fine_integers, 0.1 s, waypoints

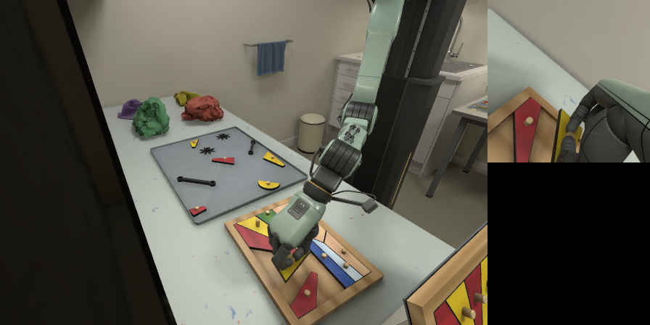R 660 279 61, 6 -1 -100, 100 5 6, 0, tips 22 42 128, 25 67 130, 8 54 76, -14 52 68. Base. Camera 940 547 566, -44 -73 -53, -85 52 -2
65993,27926,6055,21315,22405,526,0,2245,4174,12793,2456,6731,13045,806,5436,7607,-1418,5174,6791,0,0,0

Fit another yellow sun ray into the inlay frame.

66873,29963,4958,20930,22847,654,94,2363,4951,12473,2584,5936,12630,807,5355,7658,-1422,5181,6793,5,0,3
